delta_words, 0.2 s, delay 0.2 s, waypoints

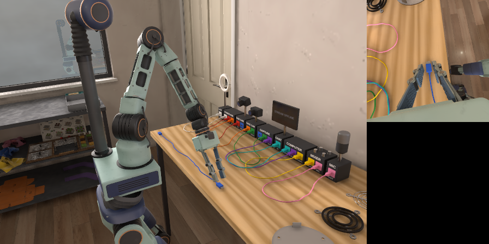R 108 629 976, 28 86 -42, -83 -1 -56, 29. Base. Camera 685, -2 36 93, 100 6 0

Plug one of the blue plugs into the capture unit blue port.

R right 1 down 14 away 2 tipaway 1 cw 4 B500500500
